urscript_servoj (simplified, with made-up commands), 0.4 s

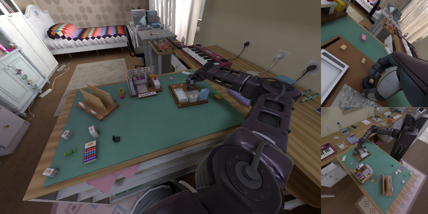R joints 91 90 -98 86 68 -45 35, 459 -578 39, 9 -2 -100, 87 -48 9, 31, tips 13 13 105, 20 56 105, 6 57 106, -8 35 48, -18 35 43. Torso joints 529. Base. Head -38 46. Camera 114 -74 462, 55 -41 -73, -62 -79 -2
servoj([1.5872, 1.5782, -1.7064, 1.5037, 1.1799, -0.7917, 0.6159])
rq_move(156)
set_thumb([0.013, 0.013, 0.105])
set_index([0.020, 0.056, 0.105])
set_middle([0.006, 0.057, 0.106])
set_ring([-0.008, 0.035, 0.048])
set_little([-0.018, 0.035, 0.043])
set_torso([0.529])
set_base([0.000, 0.000, 0.0000])
set_head([-0.6648, 0.8037])

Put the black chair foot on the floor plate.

servoj([1.6057, 1.5811, -1.6786, 1.5091, 1.1908, -0.8350, 0.5948])
rq_move(129)
set_thumb([0.013, 0.013, 0.104])
set_index([0.020, 0.066, 0.105])
set_middle([0.006, 0.066, 0.106])
set_ring([-0.008, 0.034, 0.054])
set_little([-0.018, 0.034, 0.047])
set_base([0.000, 0.000, -0.0001])
